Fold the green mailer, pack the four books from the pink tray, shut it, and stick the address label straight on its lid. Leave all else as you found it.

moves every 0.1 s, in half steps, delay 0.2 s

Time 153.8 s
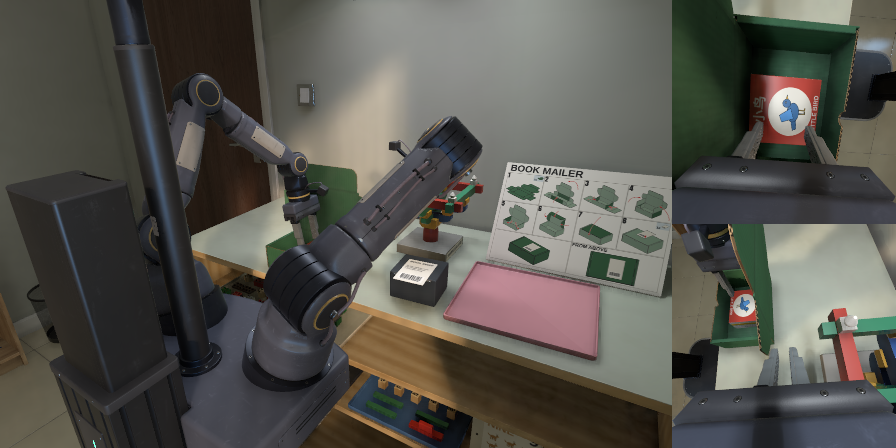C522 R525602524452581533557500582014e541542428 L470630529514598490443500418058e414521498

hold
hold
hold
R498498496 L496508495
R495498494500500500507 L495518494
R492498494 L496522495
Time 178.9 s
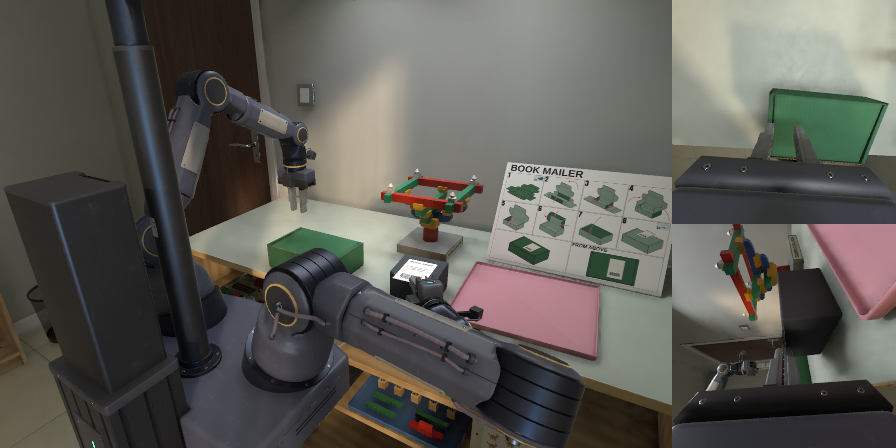C522 R536629467486503599500600497000e545594338 L462610547500600500581500442028e419518490

Re478542487
Re478540490
Re480536491
Re480536493
Re480534493
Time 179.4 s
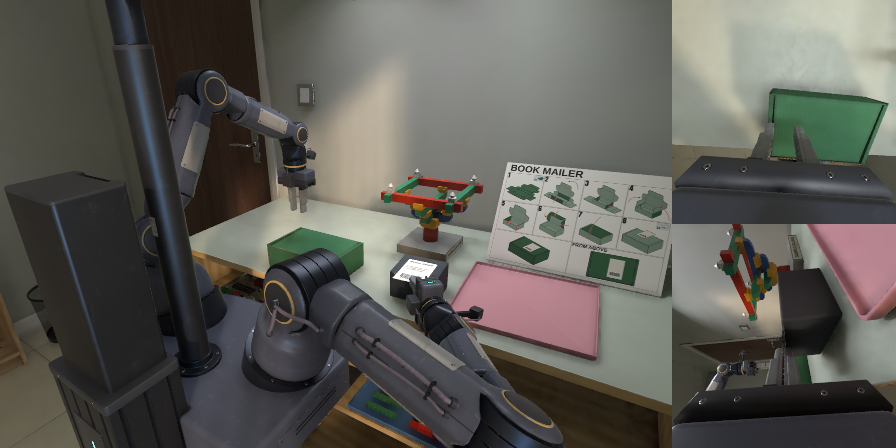C522 R536629467486503599500600497000e538606334 L462610547500600500581500442028e420518490

Re479534495
Re480534498
Re480534498
Re478536500
R498488499
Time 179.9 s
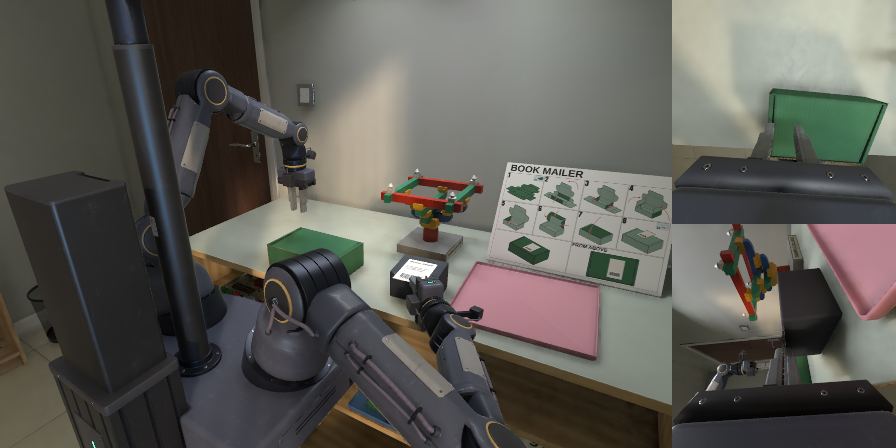C522 R536629467486503599500600497000e533616332 L462610547500600501581500442028e420517490

R498474499
R496456499
R493442500
R477446516
R450462536497502500500
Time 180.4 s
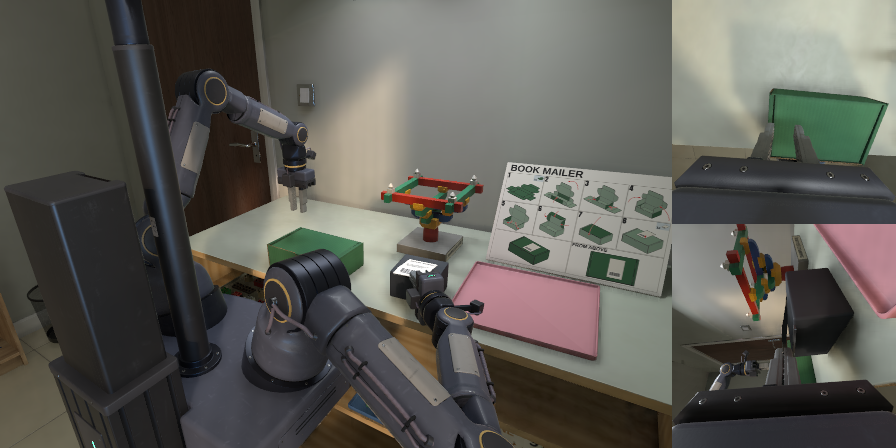C522 R536624467487504599500600496000e532616332 L462610547500600500581500442028e419518490

R427476552496504502500
R418490558495504504500
R416496558497504505500e576484601
R417496559496504502500e574486625
R417496559496504502500e564496642
